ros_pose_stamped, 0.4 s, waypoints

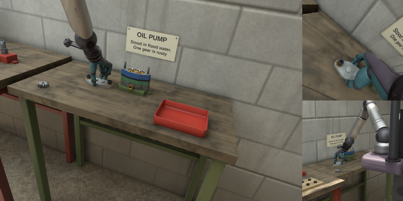R 575 -193 15, 0 0 -100, 99 -16 0, 53, tips 15 13 124, 23 81 125, 6 81 125, -10 43 56, -22 42 51. Base. Camera -213 -498 389, 88 6 -47, 14 -98 14
pose: {position: {x: 0.5745, y: -0.1927, z: 0.0148}, orientation: {x: -0.763, y: -0.646, z: 0.000, w: 0.000}}
gripper: {position: 0.0527}
thumb: {thumb_x: 0.0151, thumb_y: 0.0131, thumb_z: 0.1244}
index: {index_x: 0.0233, index_y: 0.0808, index_z: 0.1252}
middle: {middle_x: 0.0059, middle_y: 0.0807, middle_z: 0.1254}
ring: {ring_x: -0.0099, ring_y: 0.0431, ring_z: 0.0556}
little: {little_x: -0.0217, little_y: 0.0417, little_z: 0.0511}
base: {forward: 0.0000, left: 0.0000, turn_left: 0.000}

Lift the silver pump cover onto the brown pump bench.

pose: {position: {x: 0.5745, y: -0.1937, z: 0.0140}, orientation: {x: -0.763, y: -0.646, z: 0.000, w: 0.000}}
gripper: {position: 0.0602}
thumb: {thumb_x: 0.0150, thumb_y: 0.0078, thumb_z: 0.1245}
index: {index_x: 0.0235, index_y: 0.0850, index_z: 0.1253}
middle: {middle_x: 0.0061, middle_y: 0.0858, middle_z: 0.1254}
ring: {ring_x: -0.0100, ring_y: 0.0433, ring_z: 0.0552}
little: {little_x: -0.0211, little_y: 0.0409, little_z: 0.0519}
base: {forward: 0.0000, left: -0.0001, turn_left: 0.000}
